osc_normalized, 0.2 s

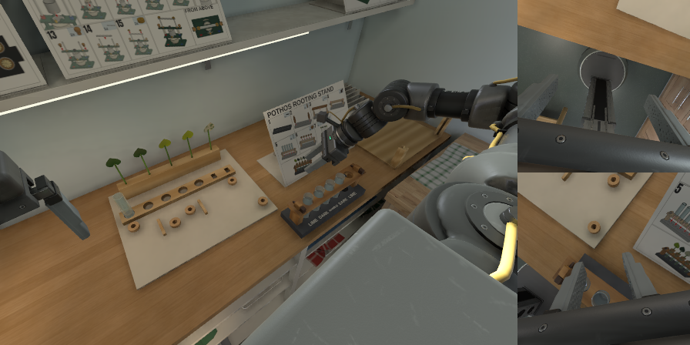R 431 -525 1092, 44 39 -81, 67 -74 1, 47. L 379 75 1349, 0 0 -100, 0 -100 0, 110. Base. Head -40 46. Camera 112 -52 1617, 53 -45 -72, -64 -77 0

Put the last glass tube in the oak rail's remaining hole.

[0.158, 0.255, 0.023, -0.002, 0.001, -0.023, 0.15, 0.000, 0.000, 0.000, 0.000, 0.000, 0.000, -1.00, 0.000, 0.000, 0.000, 0.000, 0.000]
